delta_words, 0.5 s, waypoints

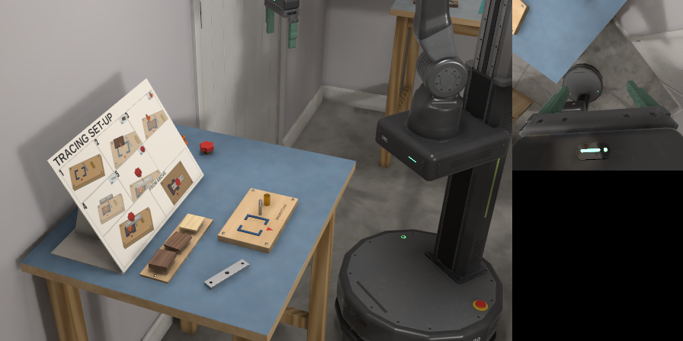R 71 728 1779, 0 100 0, -47 0 88, 110. Base. Camera 1030, 0 55 84, 100 0 0

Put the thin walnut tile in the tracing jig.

R down 97 near 1 tipaway 0 B500500500
